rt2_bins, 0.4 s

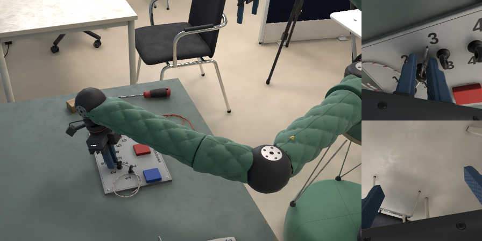R 641 12 991, 0 0 -100, 0 100 0, 110. L 582 877 829, -22 -9 -97, 38 -92 0, 15. Camera -138 1547 1724, 46 -65 -60, -80 -60 4

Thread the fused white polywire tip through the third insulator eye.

0 128 128 128 128 128 128 0 128 129 126 124 136 134 255
